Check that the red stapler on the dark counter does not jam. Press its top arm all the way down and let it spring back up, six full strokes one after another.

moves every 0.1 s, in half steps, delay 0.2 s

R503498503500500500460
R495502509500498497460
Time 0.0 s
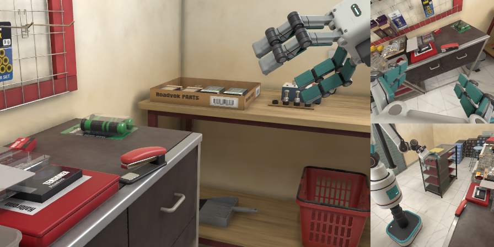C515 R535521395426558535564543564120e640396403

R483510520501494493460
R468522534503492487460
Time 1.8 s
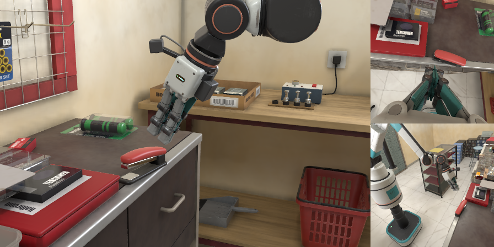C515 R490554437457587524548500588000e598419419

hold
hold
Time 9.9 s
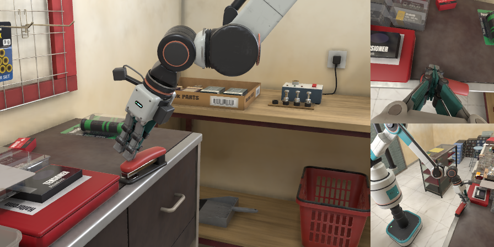C515 R470569455456586524549500587000e582439429

R508454499
R515444495500500500540
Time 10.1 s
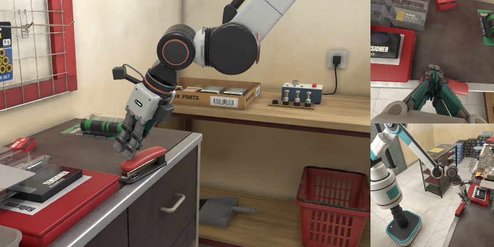C515 R470569455456587524549500587000e583438429

R536444483500500500540
R556446472500500500540
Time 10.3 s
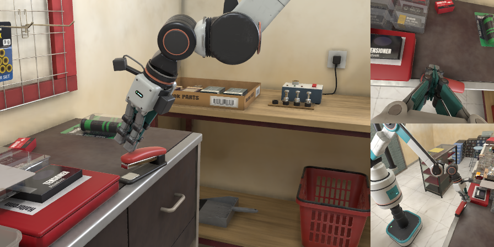C515 R471563455457587524549500587000e585435428

R572450462502500501540
R579456457500500500540
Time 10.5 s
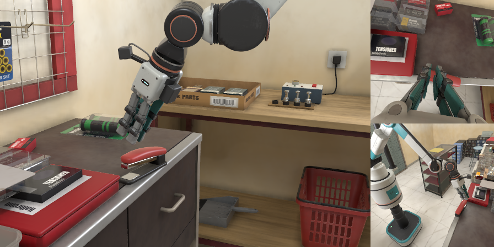C515 R475557453457587524549500587025e589430427

R576462460500500500540
R567466465500500500540
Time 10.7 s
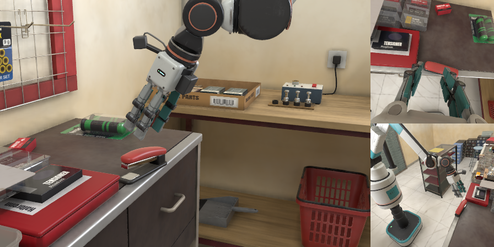C515 R483552448456586525549500587057e595423425

R553474472500500500532
R537484482
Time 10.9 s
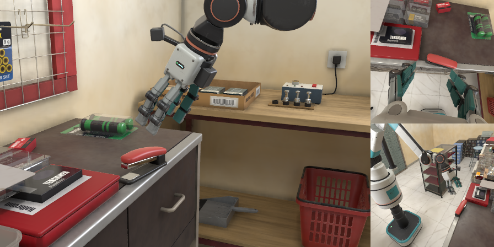C515 R491548444456586525549500587100e601417422

R519492493
hold
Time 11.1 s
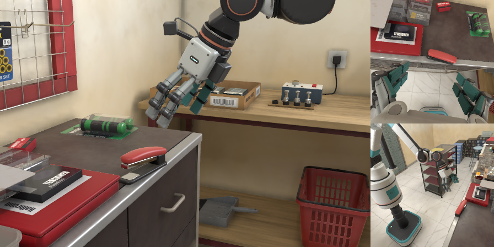C515 R496546441456586525549500587120e605413421

R502496501498500499500
hold
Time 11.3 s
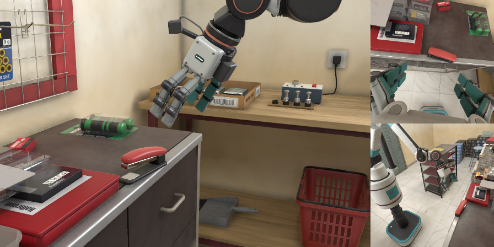C515 R498545440456586525549500587120e607412420

hold
hold
